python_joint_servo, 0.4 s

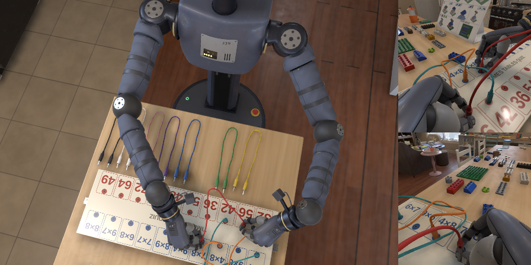R joints 77 6 -68 48 77 -46 37, 729 77 53, -8 59 -80, 99 16 2, 0, tips 15 38 123, 17 58 125, 6 45 63, -10 42 56, -22 42 51. L joints 59 37 -36 68 90 -73 3, 652 205 55, -21 -55 -81, -92 38 -3, 0, tips 17 -38 124, 17 -58 125, 7 -45 64, -10 -42 56, -22 -42 51. Torso joints 645. Base. Camera 854 120 1291, -36 -10 -93, -23 97 -1
right.servo_j([1.349, 0.110, -1.189, 0.839, 1.341, -0.803, 0.652])
right.gripper.move(0.000)
right.move_thumb(0.015, 0.038, 0.123)
right.move_index(0.017, 0.058, 0.125)
right.move_middle(0.006, 0.045, 0.063)
right.move_ring(-0.010, 0.042, 0.056)
right.move_little(-0.022, 0.042, 0.051)
left.servo_j([1.033, 0.645, -0.630, 1.182, 1.563, -1.267, 0.051])
left.gripper.move(0.000)
left.move_thumb(0.017, -0.038, 0.124)
left.move_index(0.017, -0.058, 0.125)
left.move_middle(0.007, -0.045, 0.064)
left.move_ring(-0.010, -0.042, 0.056)
left.move_little(-0.022, -0.042, 0.051)
torso.move(0.645)
base.move(0.000, 0.000, 0.000)

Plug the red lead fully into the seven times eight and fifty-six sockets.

right.servo_j([1.363, 0.103, -1.188, 0.833, 1.341, -0.837, 0.662])
right.move_thumb(0.019, 0.064, 0.111)
right.move_index(0.021, 0.030, 0.111)
right.move_ring(-0.010, 0.042, 0.057)
right.move_little(-0.021, 0.042, 0.051)
left.servo_j([1.041, 0.644, -0.638, 1.192, 1.551, -1.284, 0.074])
left.move_thumb(0.019, -0.068, 0.109)
left.move_index(0.022, -0.028, 0.110)
left.move_ring(-0.011, -0.042, 0.056)
left.move_little(-0.021, -0.041, 0.052)
torso.move(0.644)
